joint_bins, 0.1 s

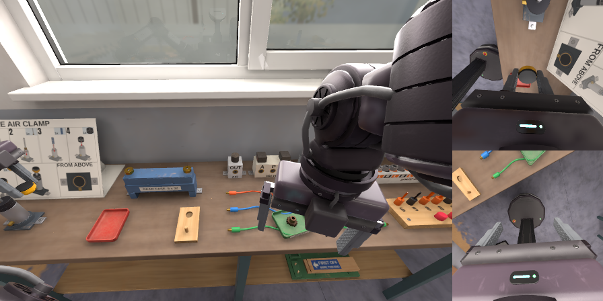R joints 164 23 -114 124 -54 60 -164, 304 -40 282, 0 0 -100, 0 -100 0, 110. L joints 4 133 -47 80 -55 59 -173, 270 665 178, 6 -16 -98, 94 35 0, 38. Torso joints 643. Base. Camera 136 30 548, 76 24 -60, 31 -95 0

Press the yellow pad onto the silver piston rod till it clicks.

128 128 128 128 128 128 128 255 113 124 119 109 149 143 132 3 128 128 128 128
